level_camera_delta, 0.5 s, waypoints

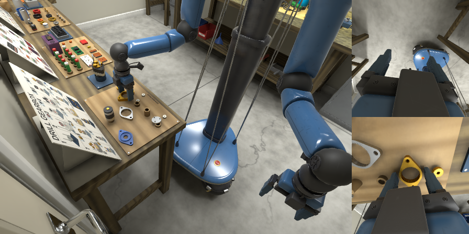R -197 655 711, 0 100 0, -70 0 72, 68. L 346 560 183, 0 100 0, -79 0 61, 94. Base. Camera 1484, 6 75 66, 100 -7 0

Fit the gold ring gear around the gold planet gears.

R500499500500501500477 L500500499 B500500500
